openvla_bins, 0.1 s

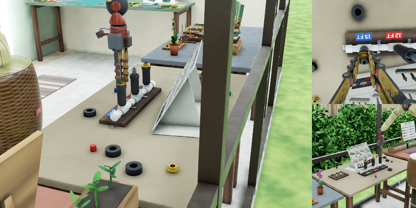R -137 -101 1451, 1 92 39, 35 -36 86, 23. Base. Camera 633, -1 -92 -38

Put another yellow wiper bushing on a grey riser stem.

128 129 128 128 126 128 73 128 128 128
